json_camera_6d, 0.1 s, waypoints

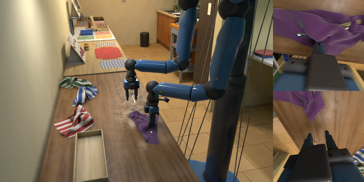R -31 45 1464, 2 91 42, -98 10 -18, 45. L 91 184 1310, 2 91 42, -20 -41 89, 2. Base. Camera 1540, -2 -91 -42
{"right": {"position": [-0.031, 0.045, 1.464], "rotation": [0.204, 0.410, -0.889, -0.979, 0.100, -0.179], "gripper": 0.045}, "left": {"position": [0.091, 0.184, 1.310], "rotation": [-0.979, 0.101, -0.176, -0.202, -0.408, 0.891], "gripper": 0.002}, "base": [0.000, 0.000, 0.000]}

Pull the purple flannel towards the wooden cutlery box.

{"right": {"position": [-0.031, 0.045, 1.464], "rotation": [0.204, 0.410, -0.889, -0.979, 0.100, -0.178], "gripper": 0.046}, "left": {"position": [0.080, 0.162, 1.292], "rotation": [-0.979, 0.106, -0.173, -0.201, -0.410, 0.890], "gripper": 0.003}, "base": [0.001, 0.000, 0.000]}
